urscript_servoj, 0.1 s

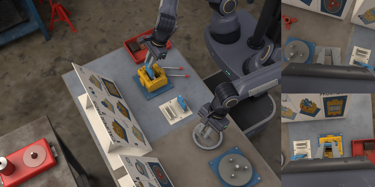R joints 4 40 50 83 117 -73 55, 560 -59 188, 39 0 -92, 1 -100 0, 19. L joints 37 19 40 92 137 -56 24, 528 334 166, 35 7 -93, 18 -98 0, 17. Torso joints 444. Base. Camera 915 702 1367, -18 -47 -86, -88 47 -7
servoj([0.0677, 0.7020, 0.8666, 1.4496, 2.0424, -1.2703, 0.9545]) # right
rq_move(210) # right
servoj([0.6544, 0.3382, 0.7052, 1.6093, 2.3968, -0.9840, 0.4274]) # left
rq_move(215) # left
set_torso([0.444])
set_base([0.000, 0.000, 0.0000])

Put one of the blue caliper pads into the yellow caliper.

servoj([0.0927, 0.6869, 0.8698, 1.4653, 2.0495, -1.2616, 0.9408]) # right
rq_move(255) # right
servoj([0.6541, 0.3383, 0.7047, 1.6099, 2.3959, -0.9836, 0.4281]) # left
rq_move(254) # left
set_base([0.000, 0.000, -0.0001])
